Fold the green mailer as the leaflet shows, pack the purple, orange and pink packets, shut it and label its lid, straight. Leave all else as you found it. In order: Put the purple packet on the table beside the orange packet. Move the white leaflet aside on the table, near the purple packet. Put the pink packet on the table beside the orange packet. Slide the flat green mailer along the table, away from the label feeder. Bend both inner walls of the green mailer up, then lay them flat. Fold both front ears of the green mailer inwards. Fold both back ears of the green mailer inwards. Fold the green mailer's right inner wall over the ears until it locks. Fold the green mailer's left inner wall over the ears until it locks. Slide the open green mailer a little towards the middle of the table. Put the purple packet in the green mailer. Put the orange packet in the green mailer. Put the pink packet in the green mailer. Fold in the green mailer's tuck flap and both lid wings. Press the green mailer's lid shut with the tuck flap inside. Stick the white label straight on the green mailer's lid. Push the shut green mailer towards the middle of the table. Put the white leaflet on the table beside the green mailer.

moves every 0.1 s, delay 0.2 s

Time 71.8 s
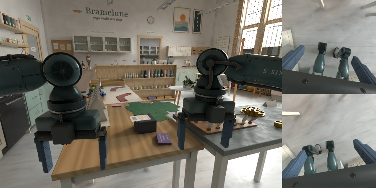C513 R542554334500600501600500508110e602513290 L464559317500600500600500508110e399515282 E496514

hold
R500498500 L500498500
R500494500e500494500 L500494500e500494500
R500488500e500487500 L500488500e500487500
R500482500e500482500 L500482500e500482500
R500477500e499479500 L500477500e500479500
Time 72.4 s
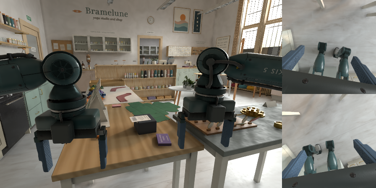C513 R542553334500600501600500508110e602513290 L464558317500600500600500508110e399516282 E496514

R500474500e499478500 L500474500e501478500
R500477500e500479500 L500477500e500478500
R500479500e500479500 L500479500e500479500
R500479500e500479500 L500479500e500479500
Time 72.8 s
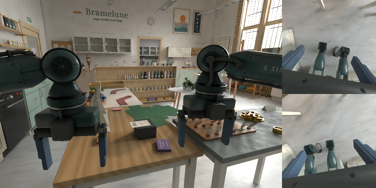C513 R542552334500600501600500508110e601513290 L464557317500600500600500508110e399516282 E496514

R500479500e500479500 L500479500e500479500
R500480500e500479500 L500480500e500479500
R500480500e500479500 L500480500e500479500
R500481500e500480500 L500480500e500480500
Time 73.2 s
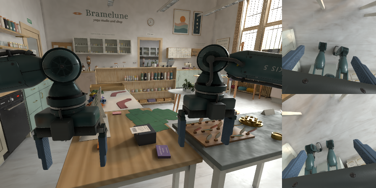C513 R542552334500600501600500508110e601513290 L464557317500600500600500508110e399516282 E496514

R500481500e500481500 L500481500e500481500
R500481500e500481500 L500481500e500481500
R500481500e500480500 L500481500e500480500
R500480500e500480500 L500480500e500480500
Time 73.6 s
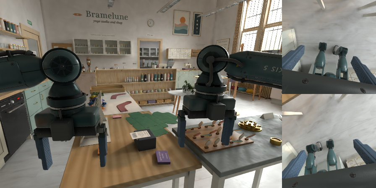C513 R542552334500600501600500508110e601513290 L464557317500600500600500508110e399516282 E496514

R500481500e500480500 L500481500e500481500
R500485500e501482500 L500485500e499482500
R500490500e501486501 L500490500e499486501
hold
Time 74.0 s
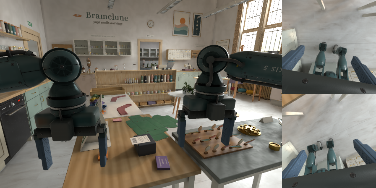C513 R542552334500600501600500508110e601513290 L464557317500600500600500508110e399516282 E496514

hold
hold
hold
hold
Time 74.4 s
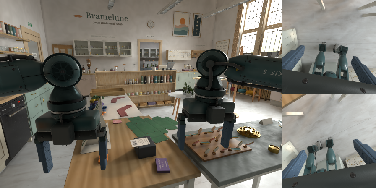C513 R542554334500600501600500508110e602513290 L464559317500600500600500508110e399515282 E496514

E502500
E517504
E544509
E576516
E607522
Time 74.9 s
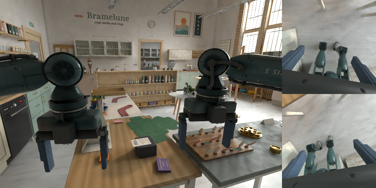C513 R544554333500600501600500506110e603513288 L465558318500600500600500506110e400515284 E497514

E631527
E646530
E650531
E642529
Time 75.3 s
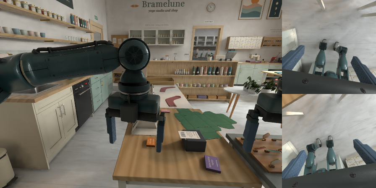C518 R582552308500600501594500466110e618511243 L504557325500600500594500466110e430513319 E520519

E624525
E597520
E564513
hold
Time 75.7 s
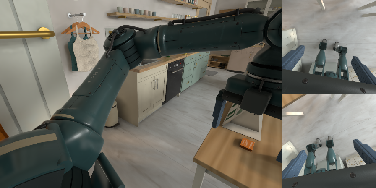C525 R614549245500600501556500417110e605508172 L560554305500600500556500417110e498510344 E556526

hold
hold
hold
hold
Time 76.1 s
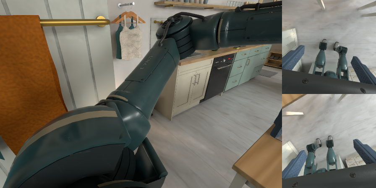C528 R615548221501600501537500407110e590507151 L576553291500600500537500407110e523509342 E569529

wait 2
E491502
E470506
E439513
E406520
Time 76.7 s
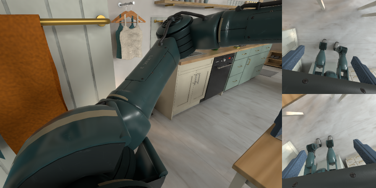C528 R615548222500600501538500408110e591507152 L575553292500600500538500407110e521509342 E568529

E378526
E361529
E353530
E358530
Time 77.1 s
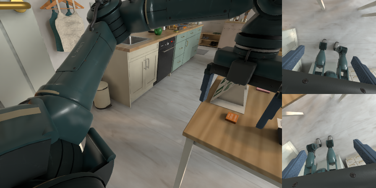C533 R608546269500600501572500431110e614505195 L543551317500600500572500430110e474508342 E544534

E374526
E401521
E435514
hold
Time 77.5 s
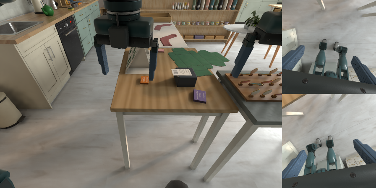C540 R566544324500600501599500484110e614503266 L486548327500600500599500483110e415505308 E510541

hold
hold
hold
hold
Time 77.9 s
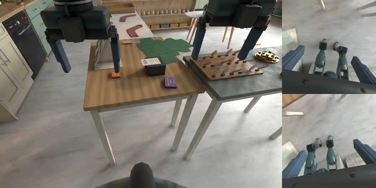C543 R550543333500600501600500500110e606502285 L471548323500600500600500500110e404504293 E500543

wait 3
B502503499
B503506498
B505509497
B506511496
B508514496
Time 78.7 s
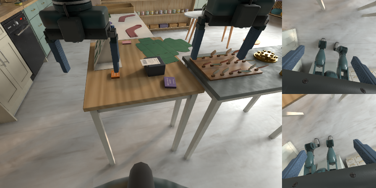C543 R550543334500600501600500500110e606502285 L471547323500600500600500500110e403504293 E500543

B509517495
B510519494
B512522493
B513524492
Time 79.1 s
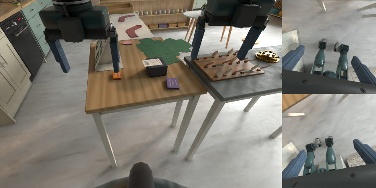C543 R550543334500600501600500500110e606502285 L471547323500600500600500500110e403504293 E500543

B514526491
B515528491
B517530491
B518531490
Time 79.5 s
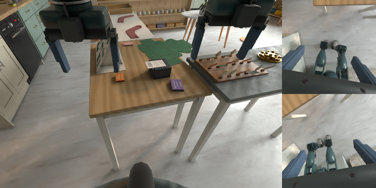C543 R550543334500600501600500500110e606502285 L471548323500600500600500500110e404504293 E500543

B518533489
B519535488
B520536488
B520536488
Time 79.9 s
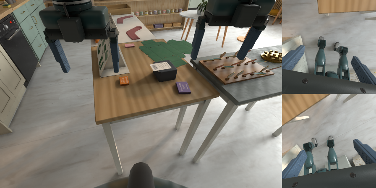C543 R550543334500600501600500500110e606502285 L471548323500600500600500500110e404504293 E500543

B521537488
B521538488
B522539488
B522539487
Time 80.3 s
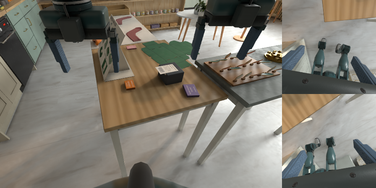C543 R550543334500600501600500500110e606502285 L471547323500600500600500500110e403504293 E500543

B522539487
B521539487
B521538488
B521537488
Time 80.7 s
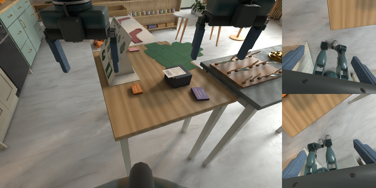C543 R550543334500600501600500500110e606502285 L471548323500600500600500500110e404504293 E500543

B520537488
B519536488
B519535489
B519533490
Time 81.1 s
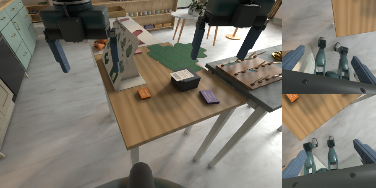C543 R550543334500600501600500500110e606502285 L471548323500600500600500500110e404504293 E500543

B518531490
B516530490
B515528491
B514526491
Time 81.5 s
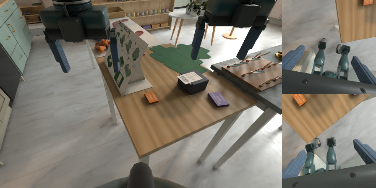C543 R550543334500600501600500500110e606502285 L471548323500600500600500500110e404504293 E500543

B513524492
B512522493
B511519494
B509516495
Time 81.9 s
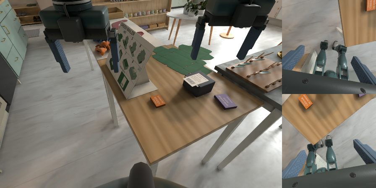C543 R550543334500600501600500500110e606502285 L471548323500600500600500500110e404504293 E500543

B508514495
B506512496
B505509497
B503506498
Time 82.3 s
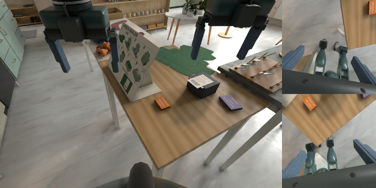C543 R550543334500600501600500500110e606502285 L471548323500600500600500500110e404504293 E500543

hold
hold
hold
R483503500495512518482 L489500506504500500496
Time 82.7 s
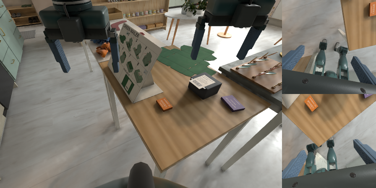C543 R550543334500600501600500500110e606502285 L471548323500600500600500500110e404504293 E500543

R465503502489525535500 L478500513507500500493
R463495506485531540500 L474499516508500500500
R467485511482532540500e518523494 L474499516509500500496
R475477517480533540500e517522492 L474499515509500500500
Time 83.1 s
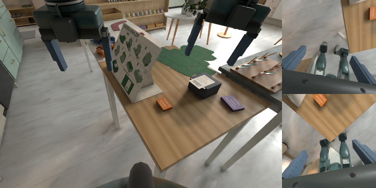C543 R543544334474596495595525482101e610507285 L466548326500600505600500500103e400505291 E500543

R483471524477535539500e517523491 L474499515509500500496
R494467531474535538500e515522491 L474499515509500500500
R504465537473534537500e514520490 L475498515508500500497
R516466542472533537500e513519489 L475498515508500500500
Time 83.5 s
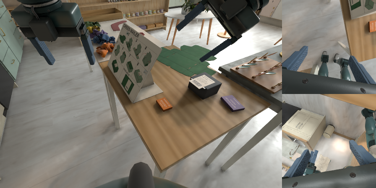C543 R531534341422562498546555431092e617517283 L454547333500598518600500500095e392509285 E500543

R527470545470532537500 L474499515509500500496
R538477548468531538500 L474499515509500500500
R547483549468530538500 L474498515509500500497
R556493548467529538500 L475498515509500500500
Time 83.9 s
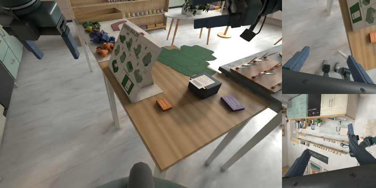C543 R538520359405516526478524405092e622525278 L443547339500595531600500500088e385512279 E500543

R561502545467527538500 L475499514508500501496
R565514541467526538500 L474499515508500500500e489507485
R568524536467526538500 L476498514508500500500
R568534529467525539500 L485498508506500500500
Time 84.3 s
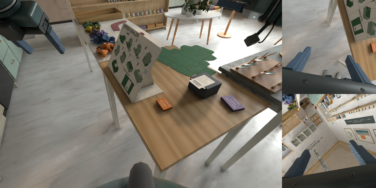C543 R561516380425487565447455429092e626532273 L432546346500590543600500499081e379517273 E500543

R566544522467525539500
R563554514468525539500
R557561506468525539500
R551568497468525539500e503501493
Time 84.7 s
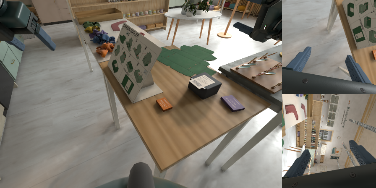C543 R591531393462494592474405483092e629535269 L425545350501586550600500499081e376519269 E500543

R542570488469525538500
R533576478468525538500
R525574471468525537500
R514572463467525535500e502502496
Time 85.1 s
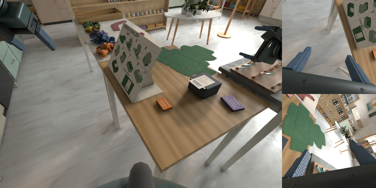C543 R614560392493528596536411529092e630537266 L425545350500586550600500499081e376519269 E500543

R505569456467525534500e502502498
R498564447466526532500e502504495
R493557448468524529500e501506498
R492551477480514518500e495508512
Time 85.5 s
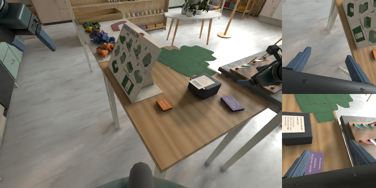C543 R621593377498569572586465537092e631539264 L425546350500586550600500499081e376519269 E500543

R493546509e487511529
R496528515499500500500
R498510506
hold
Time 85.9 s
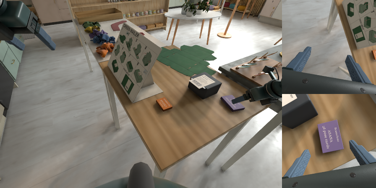C543 R618616366489587549598500521092e629542269 L425545350500586550600500499081e376519269 E500543

hold
L500500501
hold
R500499500
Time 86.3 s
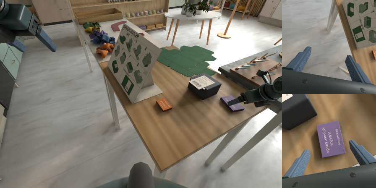C543 R618619368490587549598500521092e627544271 L425546350500586550600500499081e376520269 E500543

R500499501 L500500501
R500499501
hold
hold
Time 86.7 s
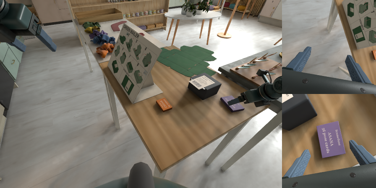C543 R618619368490587549598500521092e627544271 L425546350500586550600500499081e376519269 E500543

R501509509
R502519518500501500500
R500526519
R499525516
R499515508
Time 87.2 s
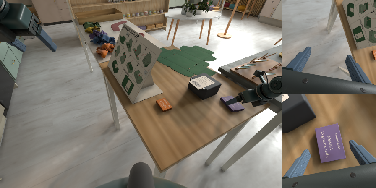C543 R618623372490587549598500521092e625546276 L425546350500586550600500499081e376519270 E500543

hold
hold
R500501500500500500469
hold
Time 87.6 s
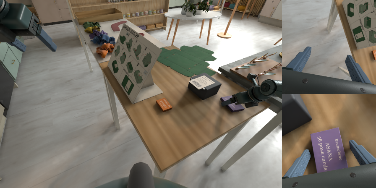C543 R618629376490587549598500520092e621551281 L425546350500586550600500499081e376519269 E500543

hold
hold
hold
hold
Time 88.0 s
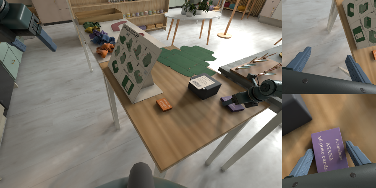C543 R618629376490587549598500520072e621551281 L425546350500586550600500499081e376519270 E500543

hold
R500501500500500500495
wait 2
R500499500
R500490500
R500479501
R500473501
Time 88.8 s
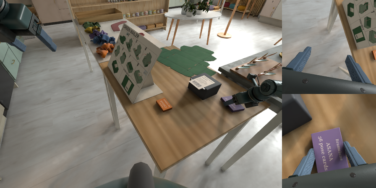C543 R618629376490587549598500520065e621551280 L425546350500586550600500499081e376519269 E500543

R500475500
R500485501
R500495501
hold
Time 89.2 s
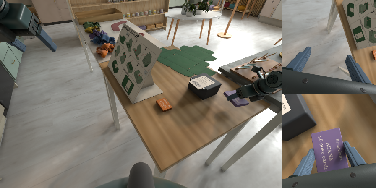C543 R618619376490587549598500520065e623546278 L425546350500586550600500499081e376519269 E500543

hold
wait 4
R483499490500507500500e505488494
R466499480500515500500e508485490
R458497475500518500500e507494489
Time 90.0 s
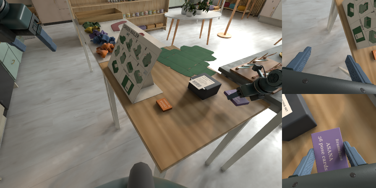C543 R617618376491587549598500519065e623546278 L425546350500586550600500499081e376519269 E500543

R455497474500519501500e504506492
R453498475500521500500
R450498477500523500500
R445498483501526500500
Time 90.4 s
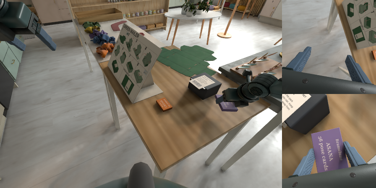C543 R598617365504587550600500492065e626543274 L425546350500586550600500499081e376519270 E500543

R445501496500530500500e466509545
R448504512500533500500e451509555
R455506528500533500500
R461507537501530500500
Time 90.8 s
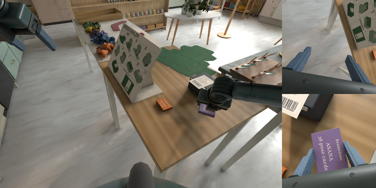C543 R574617360524587544588500452065e618546286 L425546350500586550600500499081e376519270 E500543

R468507537501525500500
R474506534501522500500
R480507527501517500500
R489512514500508500500
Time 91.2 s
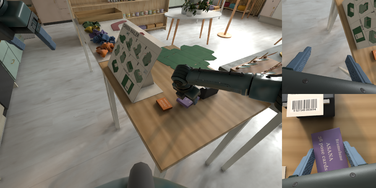C543 R558620375541587530559500419065e590551306 L425545350500586550600500499081e377519270 E500543

R498516504
R502518500
R502516500500500501518
hold
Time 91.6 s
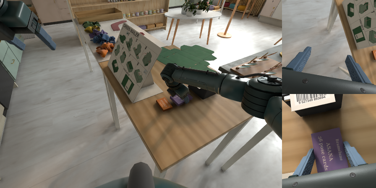C543 R554625380544586525549500413065e574556310 L425545350500586550600500499081e376519270 E500543

R500502500
hold
hold
hold
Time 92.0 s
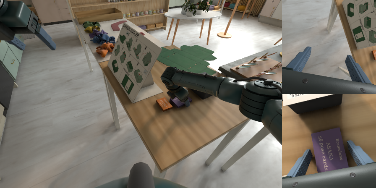C543 R554628380543587525549500413083e574558310 L425545350500586550600500499081e376519270 E500543

R496492498e501493501
R484469491500498500500e507480503
R472451485500493502497
R465450480500482505500
R463455478499472508500
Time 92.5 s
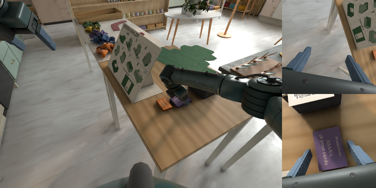C543 R551623378543587525550500414083e575555310 L425546350500586550600500499081e376519269 E500543

R463461478498466510497
R463465478498464510494e526484491
R463467477499463510500e523485491
R463467476499463511497e519487492
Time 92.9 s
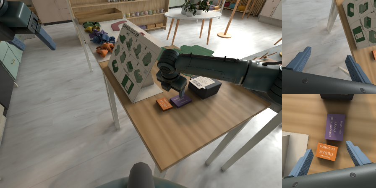C543 R535603369521591537579507438077e586545308 L425545350501586550600500499081e376519270 E500543

R464467476498463511500
R463466475498462511497
R463466474499462511500
R464466473499463511497
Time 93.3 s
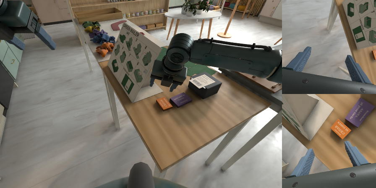C543 R519588359486592537597520489071e595539305 L425545350500586550600500499081e377519270 E500543

R465466473498463511500
R466466472498463511497
R467466472499463511500
R467466471499463511496
